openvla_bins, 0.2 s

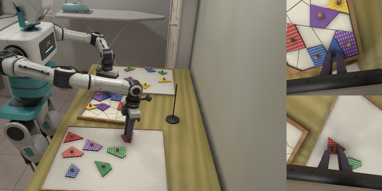R -76 192 1248, -15 87 46, 34 48 -81, 24. L -220 -14 1583, -4 86 50, -95 -20 26, 12. Base. Camera 832, 4 -86 -51

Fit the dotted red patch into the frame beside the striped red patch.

128 128 128 128 128 128 0 128 128 128 128 128 128 48 128 128 128
